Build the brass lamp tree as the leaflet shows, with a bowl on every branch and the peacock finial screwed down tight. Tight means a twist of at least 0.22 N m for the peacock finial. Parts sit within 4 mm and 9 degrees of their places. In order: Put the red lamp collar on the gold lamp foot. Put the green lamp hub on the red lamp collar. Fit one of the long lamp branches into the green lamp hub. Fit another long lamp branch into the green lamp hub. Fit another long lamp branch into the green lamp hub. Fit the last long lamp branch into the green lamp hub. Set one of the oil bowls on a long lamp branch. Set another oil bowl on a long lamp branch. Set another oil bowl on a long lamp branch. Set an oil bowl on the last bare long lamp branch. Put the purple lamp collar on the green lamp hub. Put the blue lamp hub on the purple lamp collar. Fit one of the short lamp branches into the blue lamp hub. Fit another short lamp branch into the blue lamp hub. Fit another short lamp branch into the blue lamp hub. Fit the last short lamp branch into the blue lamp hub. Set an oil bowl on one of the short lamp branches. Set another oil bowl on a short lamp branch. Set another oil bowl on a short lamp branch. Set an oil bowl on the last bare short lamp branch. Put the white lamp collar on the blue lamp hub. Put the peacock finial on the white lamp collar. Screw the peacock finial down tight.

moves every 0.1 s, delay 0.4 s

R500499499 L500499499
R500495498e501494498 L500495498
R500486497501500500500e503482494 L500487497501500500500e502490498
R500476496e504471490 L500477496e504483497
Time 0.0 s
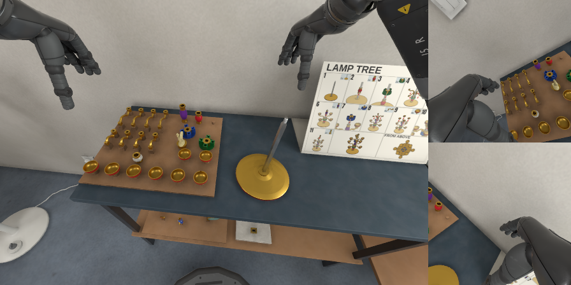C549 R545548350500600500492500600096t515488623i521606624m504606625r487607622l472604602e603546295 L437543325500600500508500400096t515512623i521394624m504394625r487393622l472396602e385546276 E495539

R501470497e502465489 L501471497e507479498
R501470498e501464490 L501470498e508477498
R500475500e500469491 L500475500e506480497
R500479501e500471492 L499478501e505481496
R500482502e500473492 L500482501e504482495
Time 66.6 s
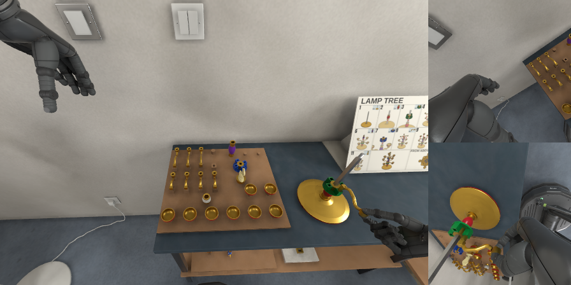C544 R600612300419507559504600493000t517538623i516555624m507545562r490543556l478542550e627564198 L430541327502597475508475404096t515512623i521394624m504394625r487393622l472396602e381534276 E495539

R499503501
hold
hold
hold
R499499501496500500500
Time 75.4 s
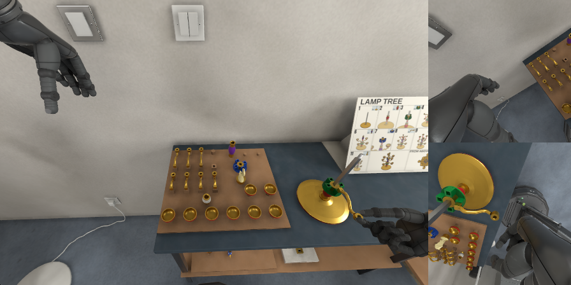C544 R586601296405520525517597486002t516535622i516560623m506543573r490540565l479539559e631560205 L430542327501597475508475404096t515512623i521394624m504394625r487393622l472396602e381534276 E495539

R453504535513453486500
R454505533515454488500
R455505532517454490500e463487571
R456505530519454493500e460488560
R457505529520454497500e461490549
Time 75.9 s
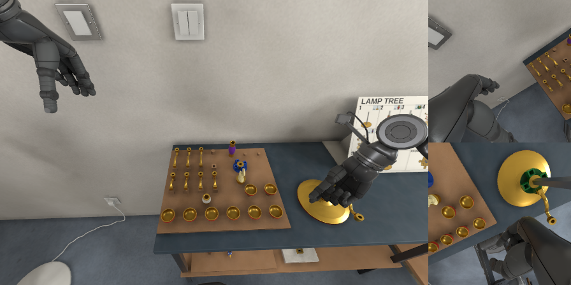C544 R561601308425550456543587524013t515527624i516567625m506543574r490540566l479539560e634551254 L430541327501597474508474404096t515512623i521394624m504394625r487393622l472396602e381534275 E495539

R458505527520455501500
R459506527520456503500
R459505527519456506500
R459506527518456509500
R459507528516456512500e477512518
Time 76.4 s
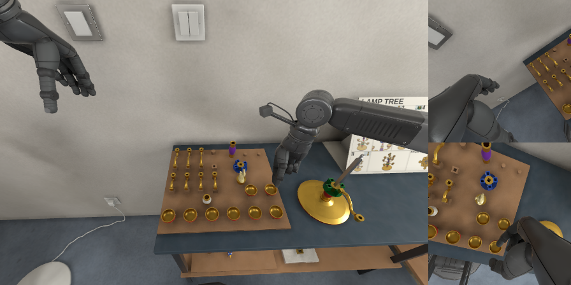C544 R542605323479574436512567573013t515527624i516567625m506543574r490540566l479539560e616545288 L430542327502597475508474404096t515512623i521394624m504394625r487393622l472396602e382533275 E495539

R459508529514456515500e476515517
R458508531512457517500
R457509533509458518500
R456509535506461518500
R457509535504463517500
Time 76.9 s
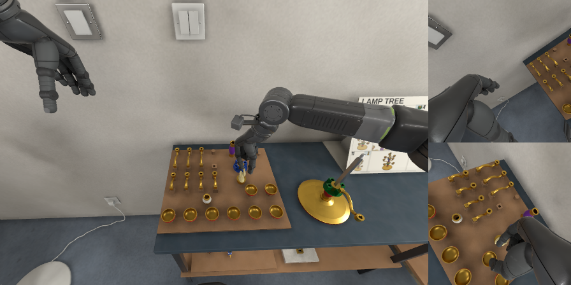C544 R523609337510590457446541573013t515527624i516567625m506543574r490540566l479539560e602548301 L430541327502597474508474404096t515512623i521394624m504394625r487393622l472396602e382534275 E495539

R461508532502470515500
R467507528500476512500
R472507523500482509500
R475509519500486507500
R480513514500490505500
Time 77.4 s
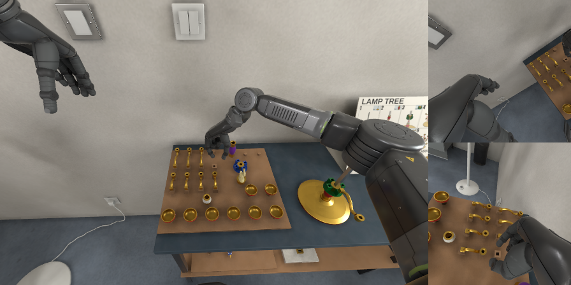C544 R501613355507596474403513523013t515527624i516567625m506543574r490540566l479539560e582560311 L430542327502597474508474404096t515512623i521394624m504394625r487393622l472396602e382534275 E495539

R488515506
R496515500
R501509499
R502503499500500500500
hold
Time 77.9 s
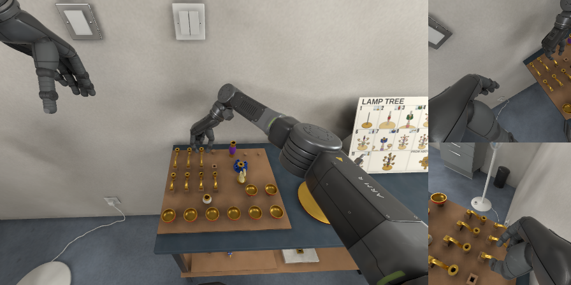C544 R487619364501596474400500496013t515527624i516567625m506543574r490540566l479539560e550566314 L430542326502597474508474404096t515512623i521394624m504394625r487393622l472396602e382534274 E495539

hold
hold
hold
hold
R503498497
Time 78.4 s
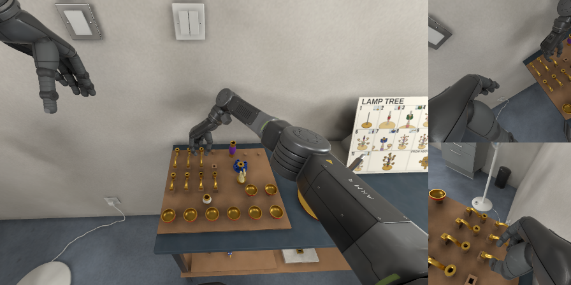C544 R487622364501596474400500496013t515527624i516567625m506543574r490540566l479539560e545567314 L430542326502597474508474404096t515512623i521394624m504394625r487393622l472396602e382534275 E495539

R503498497
R503499497
R502499498
hold
hold
R501505494
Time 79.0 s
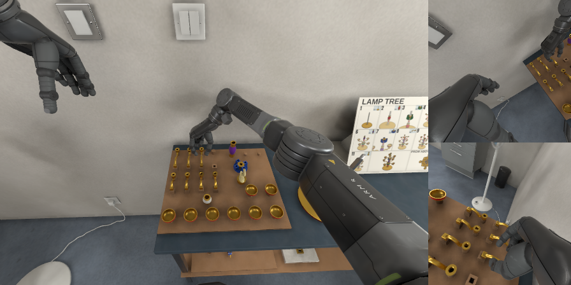C544 R487622364501596474400500496013t515527624i516567625m506543574r490540566l479539560e547567314 L430542326502597474508474404096t515512623i521394624m504394625r487393622l472396602e382534275 E495539

R501512490
R501521488
R500523490t500504500i500498500e506511498
R500521493i500496500
R501514497t500501500i500498500
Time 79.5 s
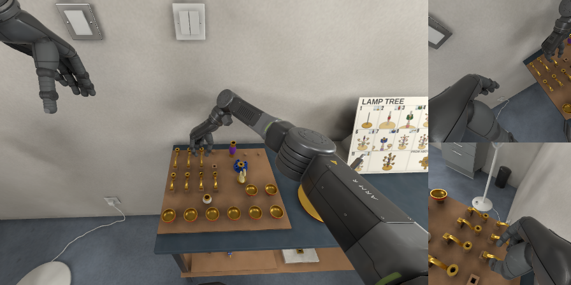C544 R488624363501596474400500496013t515527624i516567625m506543574r490540566l479539560e549568314 L430542326502597474508474404096t515512623i521394624m504394625r487393622l472396602e382534275 E495539

R501507499t500508498i500494498m500500499r500500499l500500499
Rt500501500i500499500m499500500r500500499l500499500
Rt500507498i501494498m500500499l500500499
Rt501514495i502486495m500500497r500500497l501500498
R501499499t500502501i500499501m500500501r500500501l501500500
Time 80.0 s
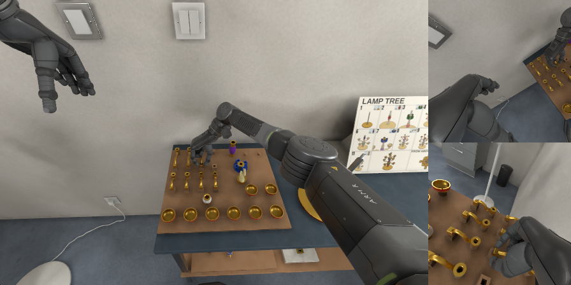C544 R487633360501596474400500496008t516530624i516564625m506543574r490540566l479539560e552573313 L430541326502597474508474404096t515512623i521394624m504394625r487393622l472396602e382533274 E495539

Rt500501500i500500501m500500501r500500501
Rt501512496i502489496m500500499r500501499l500500499
Rt503522490i504478490m500500497r500500497l500500497
Rt503523490i504478490m500500497r500500497
Rt503524490i503477489m500500497r500500497l501501497
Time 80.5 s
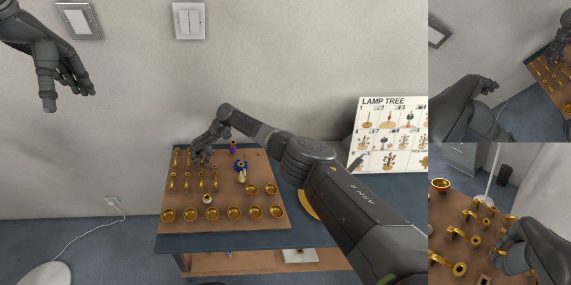C544 R487633360501596474400500496001t515535624i516560625m506543573r490540565l479539559e551573313 L430541326502597474508474404096t515512623i521394624m504394625r487393622l472396602e382533275 E495539

Rm500500497r500500497
Rm500500497r500500497l501501498
R501495499m500500497r500501497l500500498
R501490499
R501484499m500500497r500501498l500501498
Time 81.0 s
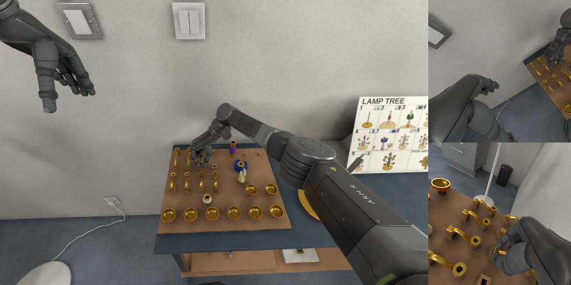C544 R487634360501596474400500496000t516537623i516558624m506543569r490540561l479540555e551574313 L430541326502597474508474404096t515512623i521394624m504394625r487393622l472396602e382533275 E495539

R501481498
R501479498m500501498r499501498l500501499
R501478499
R501482499
R501489499
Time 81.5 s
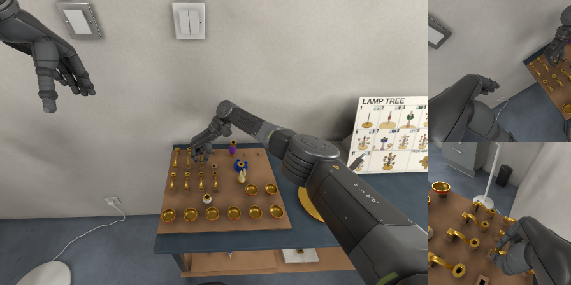C544 R487630360501596474400500496000t515538623i516558624m507544565r490541558l479541552e552572313 L430541326502597474508474404096t515512623i521394624m504394625r487393622l472396602e382533274 E495539

R501496499
hold
hold
hold
hold
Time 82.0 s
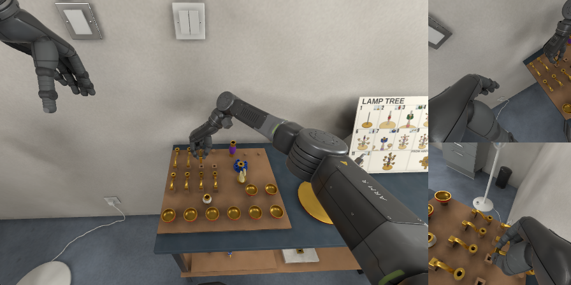C544 R487622360501596474400500496000t515538623i516558624m507544563r490542556l478541551e555569314 L430541326502597474508474404096t515512623i521394624m504394625r487393622l472396602e382533275 E495539

hold
hold
R500499499
hold
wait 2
R503491498
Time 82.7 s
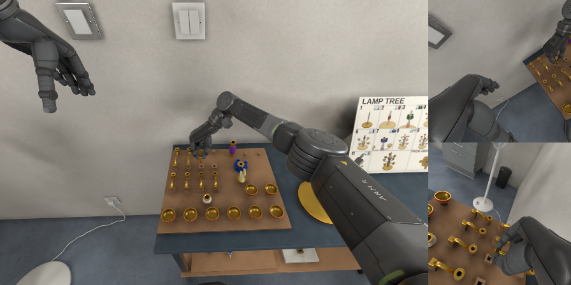C544 R487622360501596474400500496000t515538623i516558624m507544563r490542556l478541551e555569314 L430541326502597474508474404096t515512623i521394624m504394625r487393622l472396602e382533275 E495539

R507485496501499500500
R518481493501496500500
R529483489501493500500e529492499
R542481485502487501500e536491498
R550479481502482501500e539490496
R557476479503476501500e539490494
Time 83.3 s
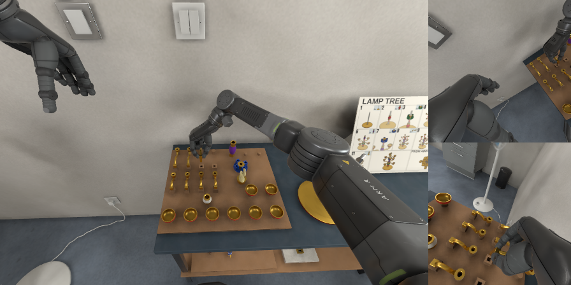C544 R488620359501597474400500496000t515538623i516558624m507544563r490542556l478541551e556568314 L430541326502597474508474404096t515512623i521394624m504394625r487393622l472396602e382533274 E495539

R561475477504471501500e537489493
R563475477504469502500e536489490
R563478476503469502500e534490489
R560489477502471502500e533495486
R556501479502475502500e531501486
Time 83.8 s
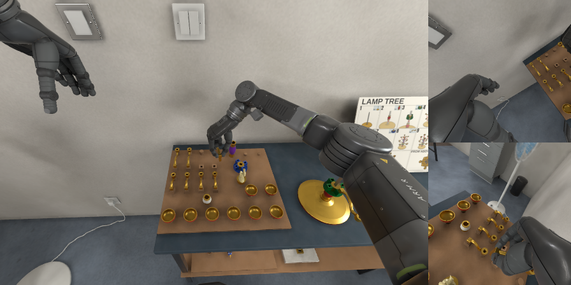C544 R508611353506597479404500472000t515538623i516558624m507544563r490542556l478541551e574564312 L430542326502597474508474404096t515512623i521394624m504394625r487393622l472396602e382534275 E495539

R547512483501481502500e526505486
R538516486500486501500
R527515489500491500500
R518511492500495500500
R509505495
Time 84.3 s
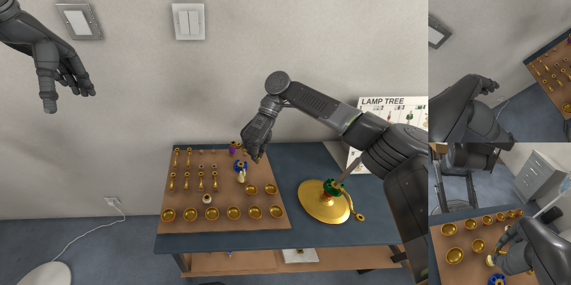C544 R537604342510599490428500430000t515538623i516558624m507544563r490542556l478541551e592560306 L430541326502597474508474404096t515512623i521394624m504394625r487393622l472396602e382534275 E495539

R504501498500499500500
hold
hold
hold
hold
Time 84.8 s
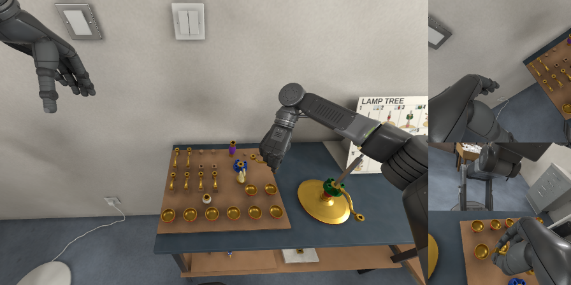C544 R550611338510599492439500421000t515538623i516558624m507544563r490542556l478541551e600563301 L430541327502597474508474404096t515512623i521394624m504394625r487393622l472396602e382534275 E495539

hold
R499499500
hold
R499499499
hold
hold
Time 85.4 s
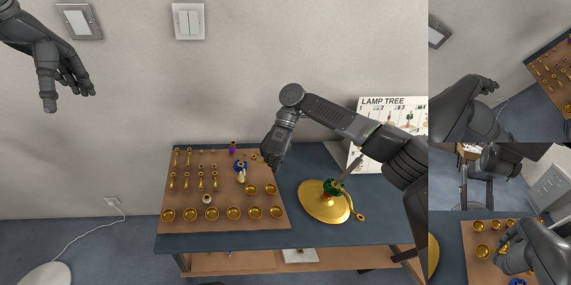C544 R550611338511599492440500420000t515538623i516558624m507544563r490542556l478541551e600563301 L430541326502597474508474404096t515512623i521394624m504394625r487393622l472396602e382534275 E495539

hold
R500496499 L500497498
R500491499e497503498 L500491498e502498503
R500483499501500500500e494503497 L500483498e504492503
R500476499e491499496 L501476497e505484501
R501471498e490493497 L501472498e505478500
R500470499e490488497 L500471498e505476499
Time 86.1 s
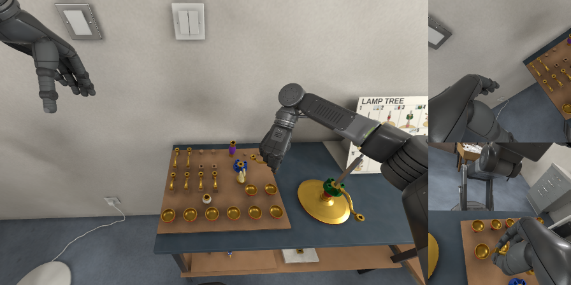C544 R550611338511599492440500420000t515538623i516558624m507544563r490542556l478541551e600563302 L430541326502597474508474404096t515512623i521394624m504394625r487393622l472396602e382534275 E495539

R500474499e491485498 L500474499e503477499
R499477499e493482498 L500477500e502478498
R500478499e495479498 L500478500e502479498
R500477499e496476499 L500478499e502479498
R500477499e497475499 L501477499e502479499
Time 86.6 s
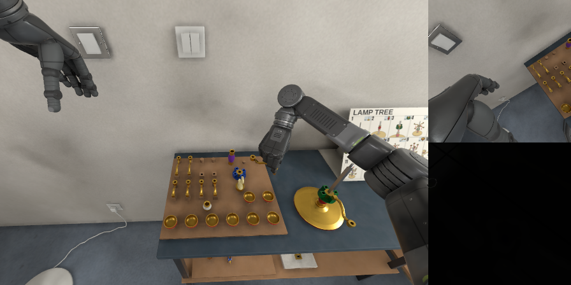C542 R550609342511599492440500420000t515538623i516558624m507544563r490542556l478541551e596571304 L430540330502597475508475404096t515512623i521394624m504394625r487393622l472396602e384535279 E495539

R500478499e497476499 L501478499e502479499
R500478499e497476499 L500477499e501478499
R500477499e497476499 L500477500e501478499
R500478499e497475500 L500478500e500478499
R501483499e498478500 L500484499e499482498
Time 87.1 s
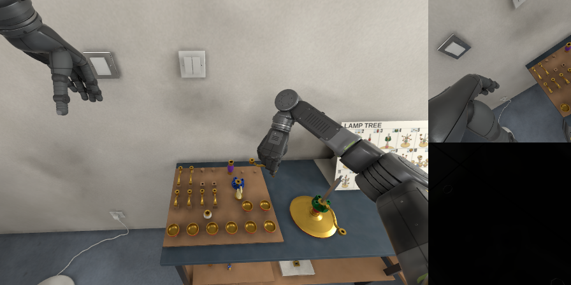C540 R549610346511599492440500420000t515538623i516558624m507544563r490542556l478541551e593573307 L430541334502597474508474404096t515512623i521394624m504394625r487393622l472396602e385537282 E495539

R501490499 L500491499e499489499
R500496499
hold
hold
hold
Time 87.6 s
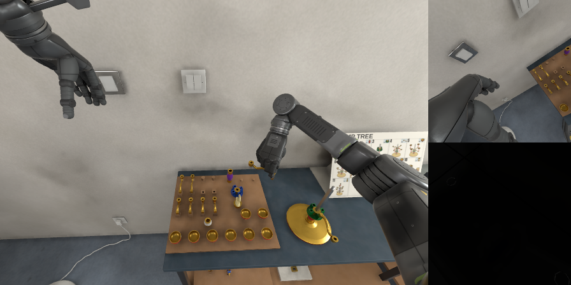C539 R549613348511599492440500420000t515538623i516558624m507544563r490542556l478541551e592574308 L429543336502597474508474404096t515512623i521394624m504394625r487393622l472396602e385538283 E495539

hold
hold
Re503488502
Re505480503
R501498499500500500500e505476503
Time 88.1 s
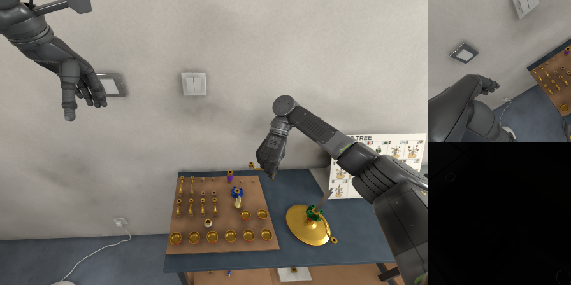C539 R549613348511599492440500420000t515538623i516558624m507544563r490542556l478541551e592574308 L429544336502597474508474404096t515512623i521394624m504394625r487393622l472396602e384539283 E495539

Re503478503 L500498498
Re502477503
Re501477503
Re500476503
Re499477502
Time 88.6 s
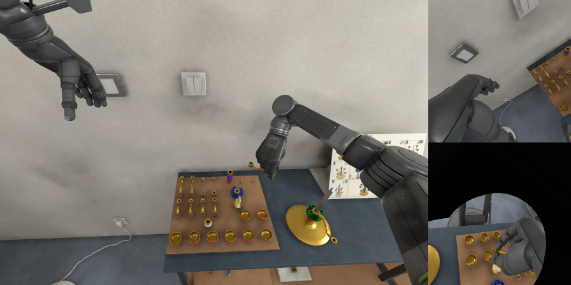C539 R549613348511599492440500420000t515538623i516558624m507544563r490542556l478541551e594568308 L429544336502597474508474404096t515512623i521394624m504394625r487393622l472396602e384539283 E495539

Re497478503
R500498499500500501500e496477503
R500499499e493477503
Re493476502
hold
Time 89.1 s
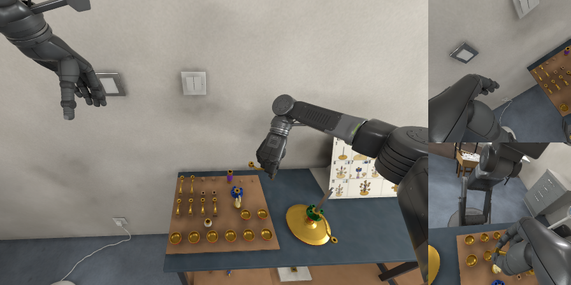C539 R549613348511599492440500420000t515538623i516558624m507544563r490542556l478541551e595556309 L429544336502597474508474404096t515512623i521394624m504394625r487393622l472396602e384539283 E495539

Rt502523490m500501499r500501499
hold
hold
R502494498
R504491497
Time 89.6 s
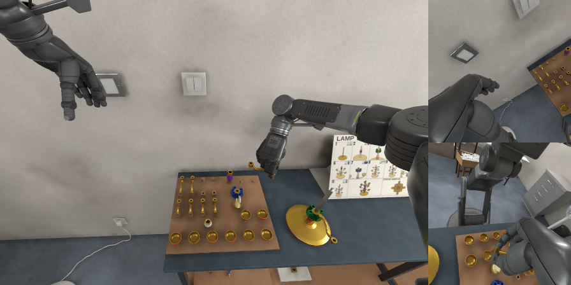C539 R549613348510599492440500420000t515538623i516558624m507545563r490542556l478541551e593546310 L429544336502597474508474404096t515512623i521394624m504394625r487393622l472396602e384539283 E495539

R509495496500498500500
R515503494500495500500e504498498
R522513491500490500500
R528518489500485500500
R535526486500478500500
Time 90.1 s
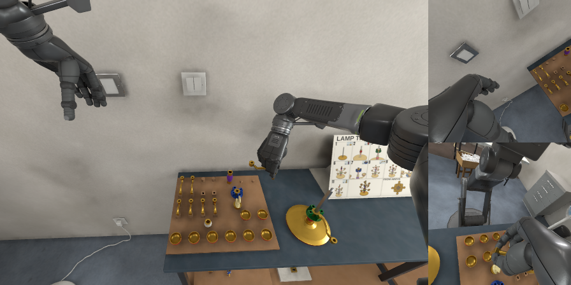C539 R550611347510599492440500420000t515538623i516558624m507545563r490543556l478541551e593545309 L429544336502597474508474404096t515512623i521394624m504394625r487393622l472396602e384539283 E495539

R542529484500472500500
R546533482500468500500e512509493
R546533483500468500500e513508492
R542532485500474500500e512508492
R536529488500482500500e511510492
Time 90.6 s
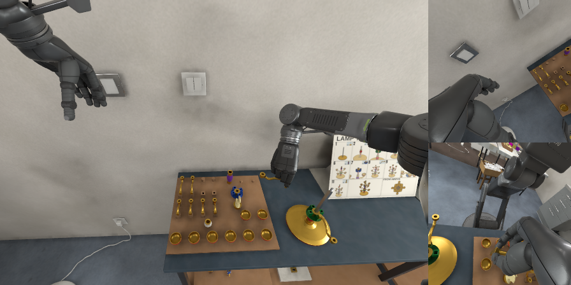C539 R563620343512599495462500408000t515538623i516558624m507545563r490543556l478541551e597547307 L429544336502597474508474404096t515512623i521394624m504394625r487393622l472396602e384539283 E495539

R528527492500490500500e506510496
R521524495
R515520498
R510514499
R505507499
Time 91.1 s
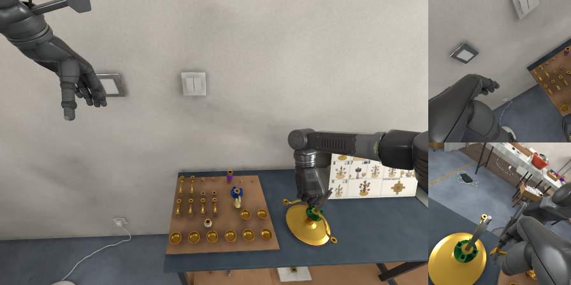C539 R584637337512599500504500400000t515538623i516558624m507545563r490543556l478541551e604552303 L429544336502597474508474404096t515512623i521394624m504394625r487393622l472396602e384539283 E495539

hold
Rt504523490
hold
hold
R499501500499501500500
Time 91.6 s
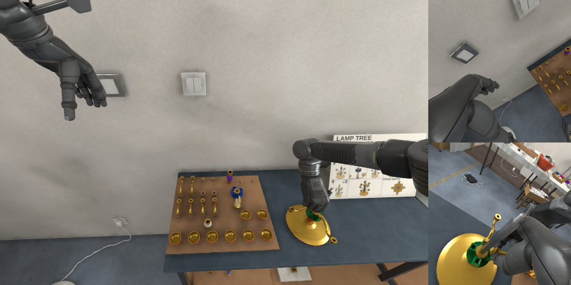C539 R590645336513599500506499400000t515538623i516558624m507545563r490543556l478541551e605556302 L429544336502597474508474404096t515512623i521394624m504394625r487393622l472396602e384539283 E495539

R498504500499503500500
R498505500
R499504499
R500504499
R500504499
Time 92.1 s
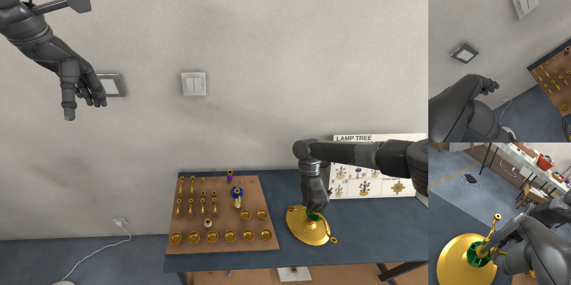C539 R589645336513599499505499400000t515538623i516558624m507545563r490543556l478541551e604557303 L429544336502597474508474404096t515512623i521394624m504394625r487393622l472396602e384539283 E495539

R500502499
hold
hold
R500501499
R500504499499500500500
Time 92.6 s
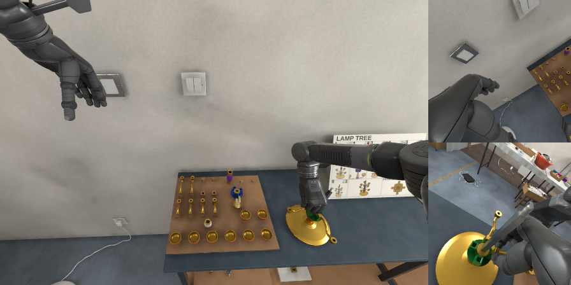C539 R589648336513599499503499400000t515538623i516558624m507545563r490543556l478541551e603559304 L429544336502597474508474404096t515512623i521394624m504394625r487393622l472396602e384539283 E495539

R499506499e498510500
R499505499t502517493i503482492e500509498
R500503499t501506498i501494498
Rt500499500i500501500
Rt500499500i500501500
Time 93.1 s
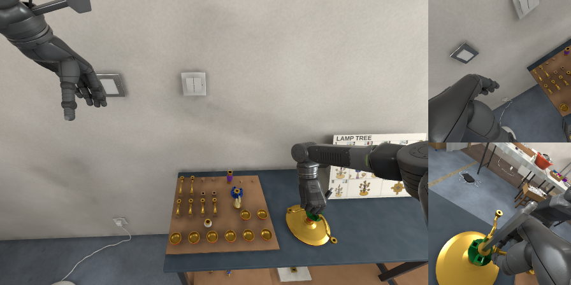C539 R589650336513599498503498400000t515538623i516558624m507545563r490543556l478541551e603560304 L429544336502597474508474404096t515512623i521394624m504394625r487393622l472396602e384539283 E495539

Rt500498500i500501500
Rt500498500i500502500
Rt500498500i500502500
Ri500502500
Rt500496500m500500502r500498503l500499503
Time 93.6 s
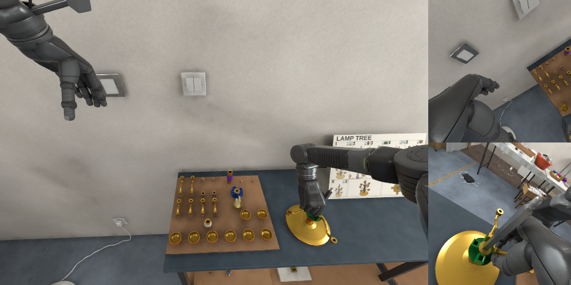C539 R589651336513599498503498400003t515535623i516561624m507545563r490543556l478541551e603562304 L429544336502597474508474404096t515512623i521394624m504394625r487393622l472396602e384539283 E495539

Rt500496501i499501501m500497505r500498506
Rt500496501i499501501m500498508r500499504l501497504
Ri499501501m500500504r500500502l501499505
R499498499i500501500m500500502r500500502
R497493499m500500502
R494486499r500500502l500500502
R489479500500503500500m500500502r500500502
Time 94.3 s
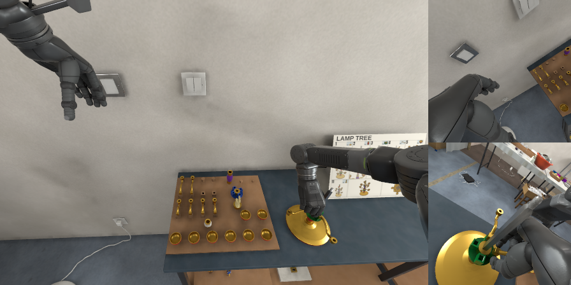C539 R589651336513599498503498400009t515530624i515564625m507543568r490541561l478540555e603562304 L429544336502597474508474404096t515512623i521394624m504394625r487393622l472396602e384539283 E495539

R485476502500508500500t500497500i500502500m500500502r500500502
R480477505501518499500t500492500i500508500m499500502r500500502
R478482507500528498500t500487500i500513500m499500502
R476485509500536498500t501484500i500516500e496499503
R478488509499540498500e499498500
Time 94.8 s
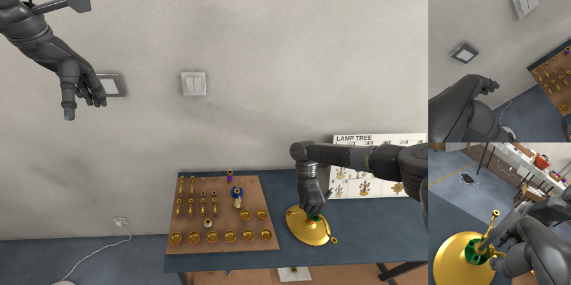C539 R587647336513599498502498400011t515529624i515566625m507543571r490541564l478539559e603560303 L429544336502597474508474404096t515512623i521394624m504394625r487393622l472396602e384539283 E495539

R480490508499540498500t500493500m500501501
R482493507499538498500
R483496507499536498500
R483499507499535499500
R484502506499535499500e510502493
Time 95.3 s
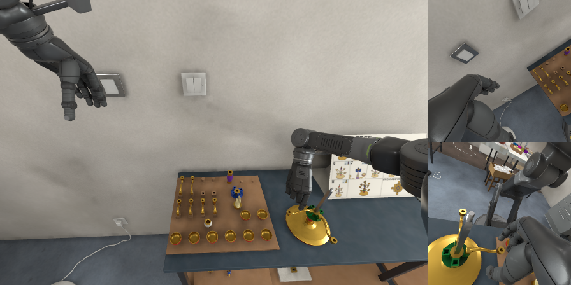C539 R576638340513599492455498411036t515512625i515583626m506543574r490541565l478539560e603558304 L429544336502597474508474404096t515512623i521394624m504394625r487393622l472396602e384539283 E495539

R484504506498535499500e510499492
R484507506498537499500e513499488
R483510507498540500500e515503486
R483513506498541500500e515503486
R483514506498538500500
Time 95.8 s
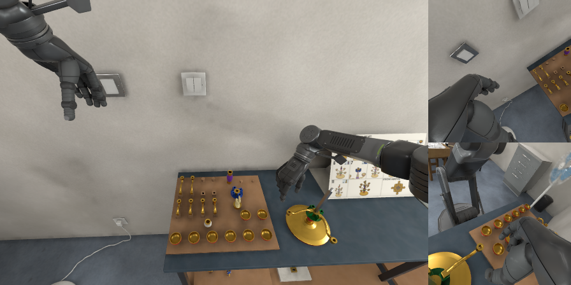C539 R568637343508598482411499454040t515509625i515584625m506544575r490541565l478539560e606560301 L429544336502597474508474404096t515512623i521394624m504394625r487393622l472396602e384539283 E495539

R484514505499533500500
R485513505499528501500
R487510504500520501500
R489508503500514500500e501505498
R493504501500507500500e501505498
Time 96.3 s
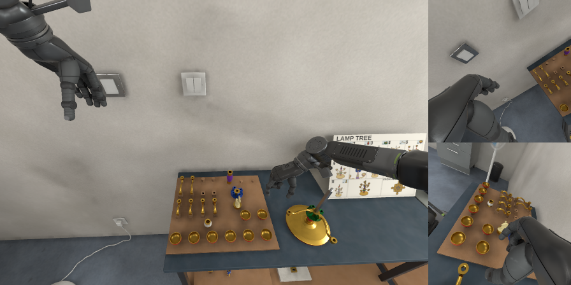C539 R559642347495597476402500518040t515509625i515584625m506544575r490541565l478539560e613560295 L429544336502597474508474404096t515512623i521394624m504394625r487393622l472396602e384539283 E495539

R497502500500503500500
hold
R500498499
hold
B500501503
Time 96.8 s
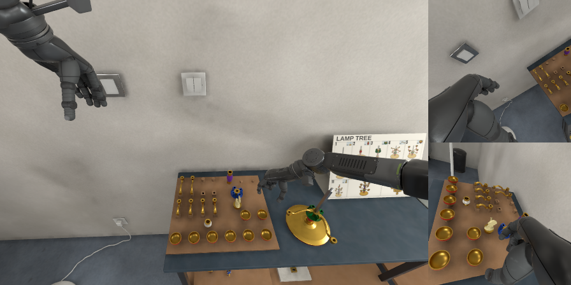C539 R553647349487596477413500549040t515509625i515584625m506544575r490541565l478539560e614562293 L429544336502597474508474404096t515512623i521394624m504394625r487393622l472396602e384539283 E495539

B501504513
B503508528
L497500499500500499500 B504512542
B505515554
B506518564
